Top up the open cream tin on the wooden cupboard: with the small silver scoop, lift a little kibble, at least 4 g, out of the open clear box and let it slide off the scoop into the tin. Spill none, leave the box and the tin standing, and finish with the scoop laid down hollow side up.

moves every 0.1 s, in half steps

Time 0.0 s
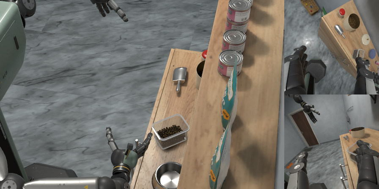C547 R470831510511507599597523487126t500425645i523574647m500574647r477574647e385796435 L456792640544590496555469422126t500576645i523426647m500426647r477426647e363705681

R498498500 L498498500
R498504500 L498504500
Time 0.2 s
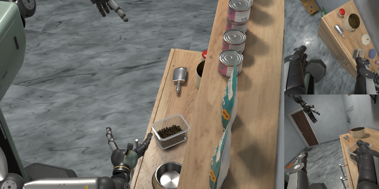C547 R470831510511507599596523487126t500425645i523574647m500574647r477574647e385796435 L456792640544590496555469422126t500576645i523426647m500426647r477426647e364705681

R496516499e504516503 L496516499e504516501
R496532499e502534500 L496532499e502534500
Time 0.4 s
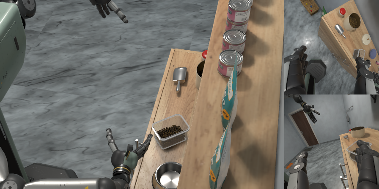C547 R470834510511507599597523487126t500425645i523574647m500574647r477574647e385797435 L456795640544590495555469422126t500576645i523426647m500426647r477426647e364706681

R498546500e502544502 L498544500e504544501
R498548500e505544505 L498548500e508546501
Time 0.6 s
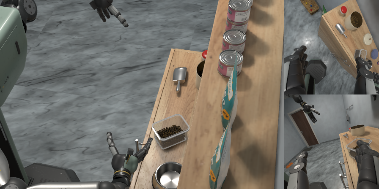C547 R470840510511507599596523487126t500425645i523574647m500574647r477574647e385802435 L456800640544590496555469422126t500576645i523426647m500426647r477426647e364711681

R498546502e503544505 L498546500e508544501
R498540500e502542502 L498540502e504542501
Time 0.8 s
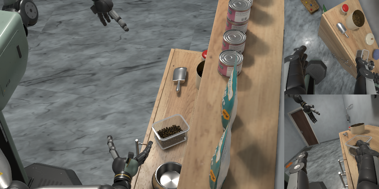C547 R470845511511507599596523487126t500425645i523574647m500574647r477574647e385807435 L456806640544590496555469422126t500576645i523426647m500426647r477426647e364716681

R496540499e504542503 L496540499e504542499
R496540499e502542502 L496540499e504542499
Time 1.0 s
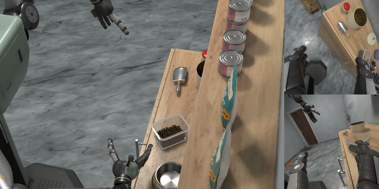C547 R470848510511507599597523487126t500425645i523574647m500574647r477574647e385812435 L456809640544590496555469422126t500576645i523426647m500426647r477426647e364720681

R498536500e502540500 L498536500e502540498
R498526500e500536498 L498526500e499536496
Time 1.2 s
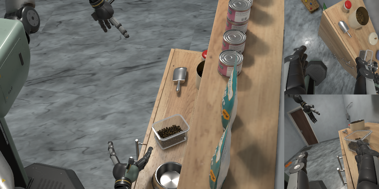C547 R470852510511507599596523487126t500425645i523574647m500574647r477574647e385816435 L456813640544590495555469422126t500576645i523426647m500426647r477426647e364725681

hold
hold
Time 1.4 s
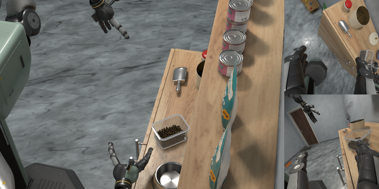C547 R470853510511507599596523487126t500425645i523574647m500574647r477574647e385819435 L456815640544590496555469422126t500576645i523426647m500426647r477426647e363727681

hold
hold
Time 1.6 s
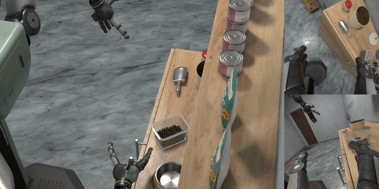C547 R470853510511507599596523487126t500425645i523574647m500574647r477574647e385818435 L456814640544590496555469422126t500576645i523426647m500426647r477426647e363727681

hold
R492498497 L500502500494498501500t500498500i500502500m500502500r500502500
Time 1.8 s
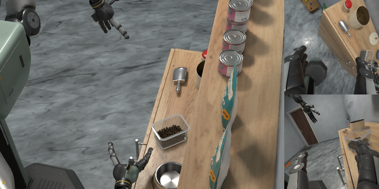C547 R470854510511507599596523487126t500425645i523574647m500574647r477574647e385818435 L456815640544590496555469422126t500576645i523426647m500426647r477426647e364727681

R485496491 L502504500488496500500t500494500i500506500m500506500r500506500
R476494484 L504508499482494501500t500491500i500509500m500509500r500509500
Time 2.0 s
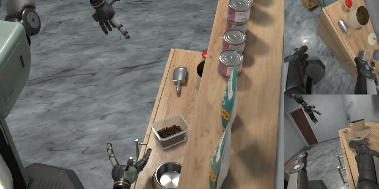C547 R468853510511507599596523487126t500425645i523574647m500574647r477574647e384818434 L457815640544590492556466425126t500573645i523429647m500429647r477429647e363729682

R469490478 L506512499475492502500t500490500i500510500m500510500r500510500
R462488473 L508512499473492503500t500490500i500510500m500510500r500510500
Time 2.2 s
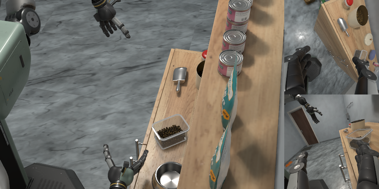C547 R465853507512507599596523487126t500425645i523574647m500574647r477574647e380818431 L457817639543589485559460430113t500567645i523436647m500436647r477436647e362733685

R458488472 L508512499473492503500t500492500i500510500m500510500r500510500
R457488470 L512512500473490501500t500494500i500510500m500510500r500510500
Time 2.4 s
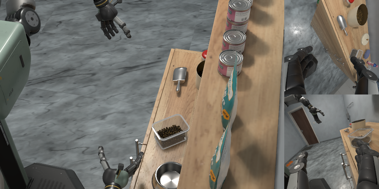C547 R461851504512508599596523487126t500425645i523574647m500574647r477574647e376818428 L459818639542588477561454436102t500561646i523442647m500442647r477442647e361736687

R457488470 L514514500475490502500t500494500i500511500m500511500r500511500
R462488473 L516516501475492502500t500493500i500511500m500511500r500511500
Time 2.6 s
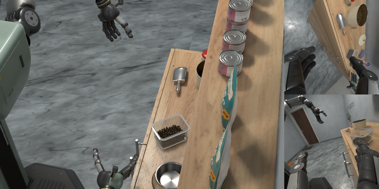C547 R456850500512508599596523487126t500425645i523574647m500574647r477574647e371817426 L461820639543585469564447445090t500558646i523450647m500450647r477450647e361740689

R467490478 L518518501473492501500t500492499i500511500m500511500r500511500
R474492483 L522520502473490501500t500492499i500511500m500511500r500511500
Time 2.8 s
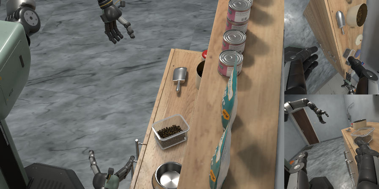C547 R453849498512508599596523487126t500425645i523574647m500574647r477574647e367816424 L463822639543582463566444450082t500554646i523455647m500455647r477455647e362744691

R482494489 L524522500473490501500t500491500i500512500m500512500r500512500
L529526499473490503500t500491500i500512500m500512500r500512500
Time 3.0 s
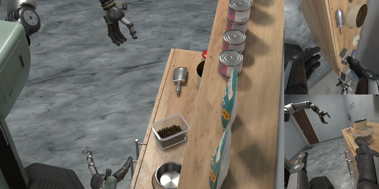C547 R451849497511507599596523487126t500425645i523574647m500574647r477574647e366815423 L466825639544578455569439461067t500549645i523464647m500464647r477464647e363747693

L535532498475488504500t500490500i500512500m500512500r500512500
L543540497477486506500t500490500i500505500m500505500r500505500
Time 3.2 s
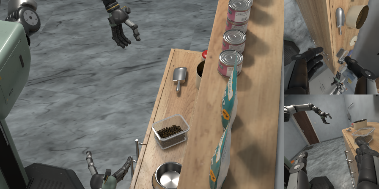C547 R451849497511507599596523487126t500425645i523574647m500574647r477574647e365815423 L471829639545574450571437470055t500543645i523470647m500470647r477470647e366751695

L548546494479486506500t500490500i500505500m500505500r500505500
L553554489480486509500t500489500i500504500m500504500r500504500
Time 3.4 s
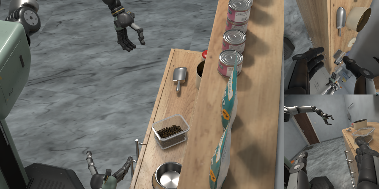C547 R451849497511507599596523487126t500425645i523574647m500574647r477574647e365815423 L475833638545572447574437477050t500539645i523471647m500471647r477471647e372757696

L558556484484486509500t500489500
L561556478492486511500t500496499i500503499m500503499r500503499
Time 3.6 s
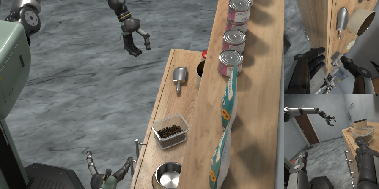C547 R451849497511507599596523487126t500425645i523574647m500574647r477574647e365815423 L483841636545570445578439486040t500532645i523474647m500474647r477474647e379764697

L562556472498486512500t500487496i500508498m500508498r500508498
L564554469504486513500t500497500i500501500m500501500r500501500
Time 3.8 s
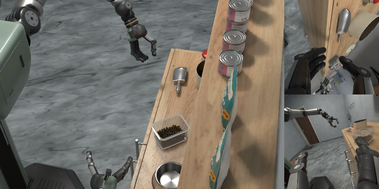C547 R451849497511507599596523487126t500425645i523574647m500574647r477574647e365815423 L489845634544572446581442489035t500529644i523477646m500477646r477477646e387773697

L565550467508486514500t500497500i500501500m500501500r500501500
L563544462512486514500i500496501m500496501r500496501
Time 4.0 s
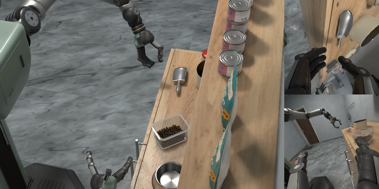C547 R451849497511507599596523487126t500425645i523574647m500574647r477574647e365815423 L498853629542576451585448493031t500527644i523478646m500478646r477478646e396785695

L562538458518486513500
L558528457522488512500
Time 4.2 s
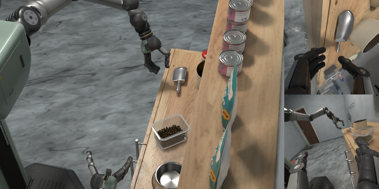C547 R451849497511507599596523487126t500425645i523574647m500574647r477574647e365815423 L503856626541580456587452494033t500527644i523476647m500476647r477476647e406796689

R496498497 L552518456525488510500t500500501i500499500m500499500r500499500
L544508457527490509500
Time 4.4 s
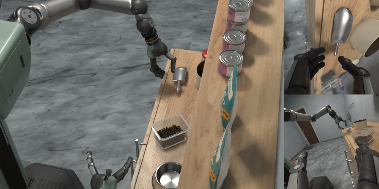C547 R451849497511507599596523487126t500425645i523574647m500574647r477574647e365815423 L510859621538586467590457493034t500527645i523475647m500475647r477475647e416802681

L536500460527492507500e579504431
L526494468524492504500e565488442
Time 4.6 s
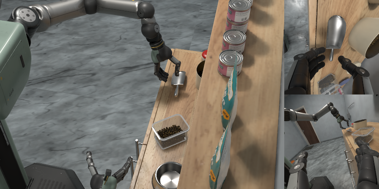C547 R451849497511507599596523487126t500425645i523574647m500574647r477574647e365815423 L514859617537590476591460492034t500527645i523475647m500475647r477475647e424803674

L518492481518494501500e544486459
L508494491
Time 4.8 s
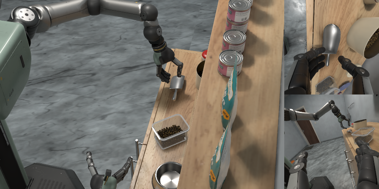C547 R451849497511507599596523487126t500425645i523574647m500574647r477574647e365815423 L516859615537591482592461491034t500527645i523475647m500475647r477475647e429802670

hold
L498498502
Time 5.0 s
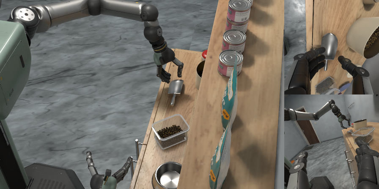C547 R451849497511507599596523487126t500425645i523574647m500574647r477574647e365815423 L516859615537591482592461491034t500527645i523475647m500475647r477475647e430801669

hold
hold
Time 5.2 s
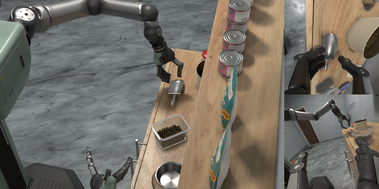C547 R451849497511507599596523487126t500425645i523574647m500574647r477574647e365815423 L516859615537591482592461491034t500527645i523475647m500475647r477475647e430801669

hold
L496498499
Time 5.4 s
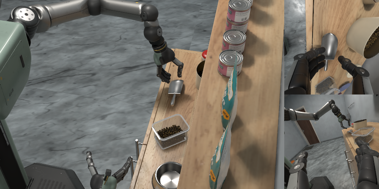C547 R451849497511507599596523487126t500425645i523574647m500574647r477574647e365815423 L516859615537591482592461491034t500527645i523475647m500475647r477475647e430801669

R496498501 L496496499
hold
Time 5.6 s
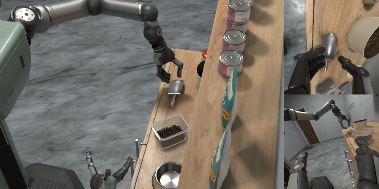C547 R451849497511507599596523487126t500425645i523574647m500574647r477574647e365815423 L515859615537591482592461491034t500527645i523475647m500475647r477475647e430801669

hold
hold
R498498500 L493498481e510492492
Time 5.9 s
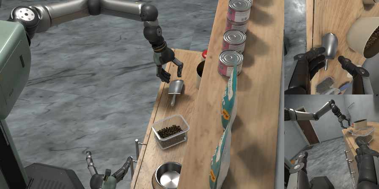C547 R451849497511507599596523487126t500425645i523574647m500574647r477574647e365815423 L516859615537591482592461491034t500527645i523475647m500475647r477475647e430801669

L489496459500502500500e517488485
L485496436500504500500e524480478
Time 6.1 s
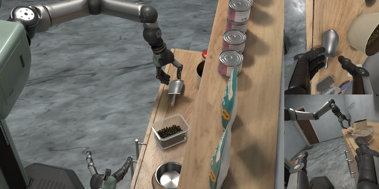C547 R451849497511507599596523487126t500425645i523574647m500574647r477574647e365815423 L515858611537591482592461491034t500527645i523475647m500475647r477475647e431800668

L483498422500506500500e529472473
L484504426e528486468
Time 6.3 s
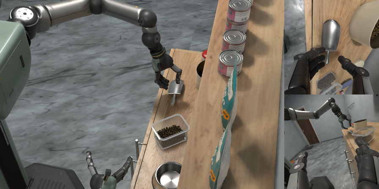C547 R451849497511507599596523487126t500425645i523574647m500574647r477574647e365815423 L513858602537591481591461489034t500527645i523475647m500475647r477475647e434797666

L490516439500504500500
L498536463
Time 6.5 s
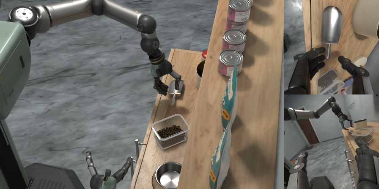C547 R451849497511507599596523487126t500425645i523574647m500574647r477574647e365815423 L512860595536591481591461488034t500527645i523475647m500475647r477475647e436797662

L507550485
L509550495
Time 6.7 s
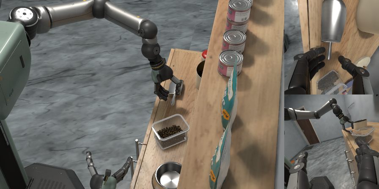C547 R451849497511507599596523487126t500425645i523574647m500574647r477574647e365815423 L513864593536591481591461487034t500527645i523475647m500475647r477475647e437800660

L507542497t500498500i500502500m500502500r500502500
L505530495t500497499
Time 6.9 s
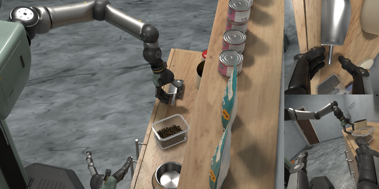C547 R451849497511507599596523487126t500425645i523574647m500574647r477574647e365815423 L514870593536591481591461487033t500526645i523475647m500475647r477475647e437802659

L503522496t500492498i500504499m500504499r500504499
Lt500498500i500501500m500501500r500501500
